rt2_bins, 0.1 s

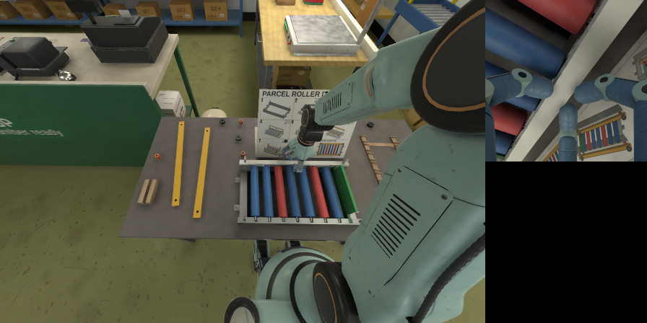R 377 5 60, 0 1 -100, 100 0 0, 20, tips 0 -22 132, 13 10 131, -13 10 131. Base. Head 1 60. Camera 40 211 645, 50 1 -87, 2 -100 0

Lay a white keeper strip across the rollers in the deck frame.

0 128 128 127 128 128 128 225 128 126 129 131 129 129 125 129 129 128 128 128 128 128
